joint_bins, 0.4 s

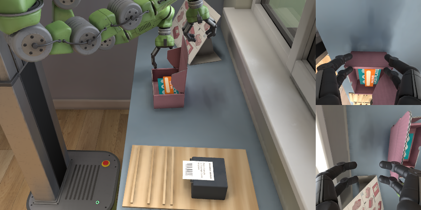R joints -38 76 14 17 133 118 -8, 633 202 1016, 22 2 -97, -97 -10 -23, 46, tips 18 -31 131, 18 31 131, -18 31 131, -18 -31 131. L joints 23 -13 72 51 81 -152 -127, 476 292 824, 2 -29 -96, 100 9 0, 75, tips 18 45 147, 18 -46 146, -18 -47 147, -18 47 146. Torso joints 628. Base. Camera 492 -992 1623, -3 77 -64, 100 4 0

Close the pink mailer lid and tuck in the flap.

128 124 133 129 127 130 127 92 128 128 128 128 128 128 128 128 128 128 128 128 128 128 128 128 128 128 128 152 128 128 128 128 128 128 128 129 127 128 127 128 128 128 128 128
